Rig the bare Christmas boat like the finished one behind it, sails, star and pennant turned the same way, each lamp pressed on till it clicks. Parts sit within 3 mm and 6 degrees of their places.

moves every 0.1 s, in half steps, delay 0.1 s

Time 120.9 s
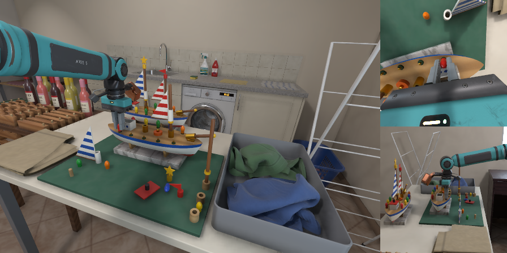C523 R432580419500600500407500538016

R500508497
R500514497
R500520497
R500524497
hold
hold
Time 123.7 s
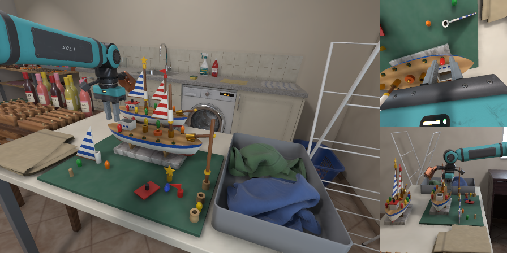C523 R427567413501600502407500538028

R409480410509500496500
R412514413510500497500
R418544422510500497500
R433578440510500497500
R452604458510500497500
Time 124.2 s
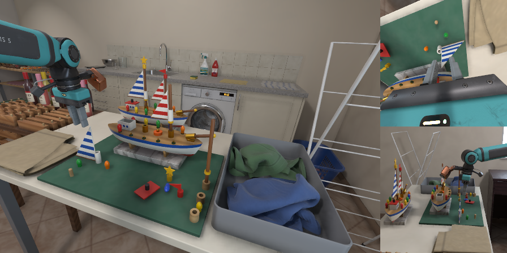C523 R406569394504599510407500538028

R472618478508500497500
R486614491508500497500
R494590499
R500560500
R503530500
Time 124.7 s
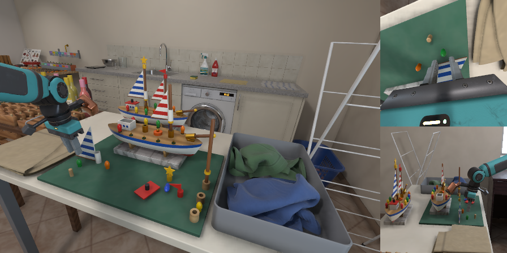C523 R401593391507599515407500538028

R502516499
R502504499
hold
hold
R502514499
R501530502501500502500
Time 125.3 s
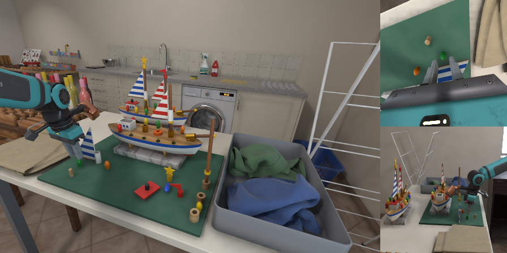C523 R401597391507599516407500538028

R502540503
R502534503
R503524500
R502514499
R500506497
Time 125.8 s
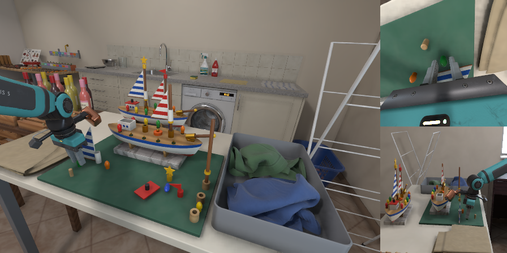C523 R402604392506599516407499538028

R500502497
hold
R502500499500500500472
hold
hold
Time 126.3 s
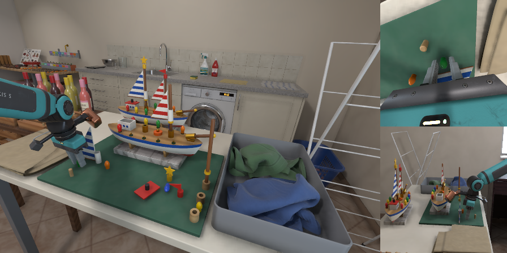C523 R402606392506599516407499538018

R500498497
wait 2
R504486495
R511470492
R535452480
R562440469
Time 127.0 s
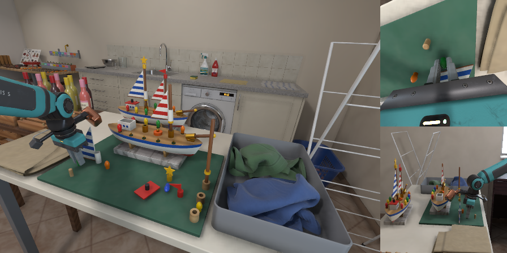C523 R403603391506599516407500538016

R585434467
R600434474
R608436485
R612438497
R613438512
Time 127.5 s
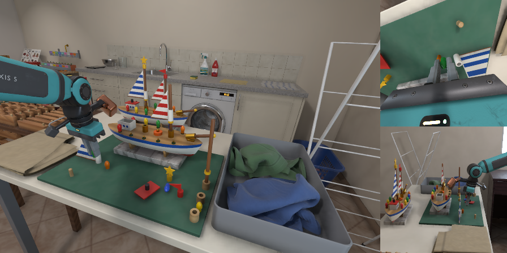C523 R424589386505599516407499538016

R611442526
R607446538500500497500
R604450550
R596456563
R586468573
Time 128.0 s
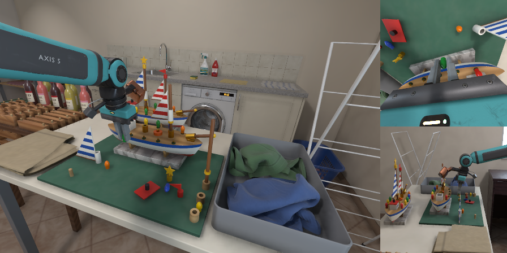C523 R449576394506599516407500538016

R561488567
R538504552
R517512527
R506514508
R500508500
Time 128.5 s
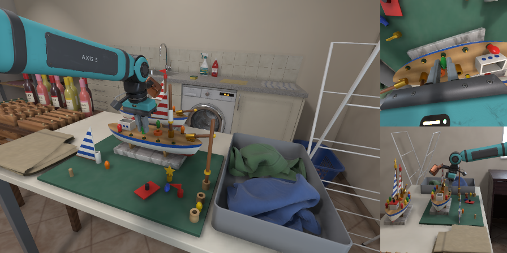C523 R460575407506599516407500538016

hold
hold
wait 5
R499500498
R498504497
R498506497
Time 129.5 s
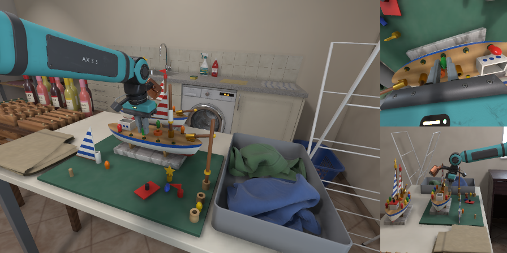C523 R460577407507598516407500538016

R500508497
R500512497
R500514497
R499512498
hold
